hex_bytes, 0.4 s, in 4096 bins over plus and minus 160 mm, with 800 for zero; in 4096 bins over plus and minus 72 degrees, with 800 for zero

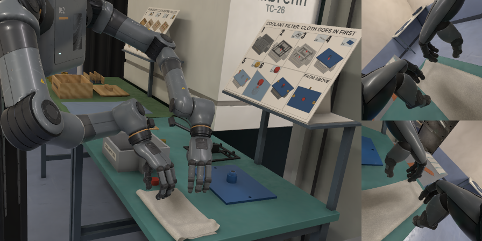R -17 480 969, 1 100 0, 80 -1 -59, 44, tips 17 16 124, 26 77 124, 6 77 125, -15 77 121. L 83 479 1021, 0 100 0, -7 0 100, 44, tips 17 -17 124, 26 -77 125, 6 -77 124, -15 -77 121. Base. Camera 1366, 3 28 96, 99 -10 0

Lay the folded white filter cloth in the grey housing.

89C843A888027FB7E7890800800800800800800800800800800800800814817A827FF8057D38AE800800800800800800800800800800800800800800800
